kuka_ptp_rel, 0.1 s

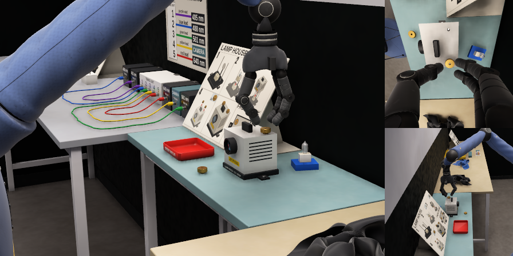R joints 131 12 -118 87 -74 40 161, 799 9 150, 0 0 -100, 100 -1 0, 25, tips 0 -24 176, 15 23 178, -15 23 178. Torso joints 448. Base. Camera 170 -1401 525, 29 92 -25, 95 -31 -3

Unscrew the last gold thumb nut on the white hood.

PTP_REL {A1 -0.35, A2 0.28, A3 0.24, A4 0.71, A5 0.41, A6 -1.11, A7 0.70}
GRIP(24.7)
